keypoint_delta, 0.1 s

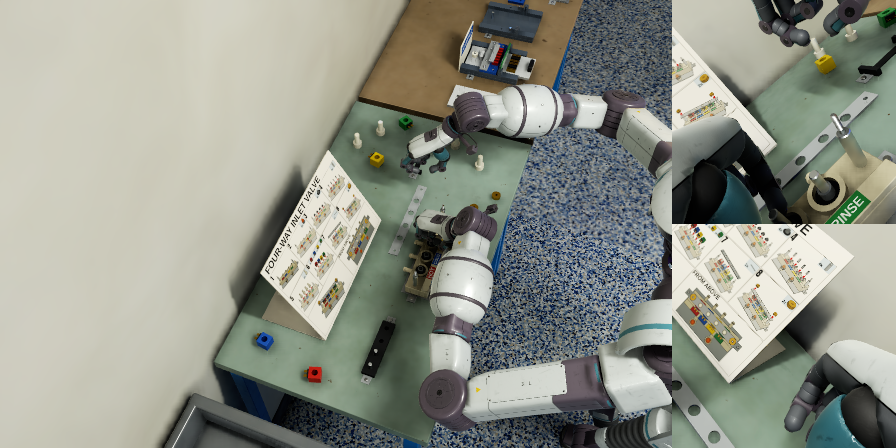R 140 1639 1329, -1 100 2, -100 -1 4, 13, tips 24 35 133, 26 81 136, 8 55 93. L 147 1723 1142, -8 100 5, 78 9 -61, 0, tips 24 -43 132, 27 -72 135, 9 -55 79. Base. Camera 1772, -6 82 58, 100 7 0

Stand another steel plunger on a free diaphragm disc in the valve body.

R500500500505500500496500500t500500500i499500500m500500499 L500498500505501496495499504t501505500i500495499m500500500 B500500500
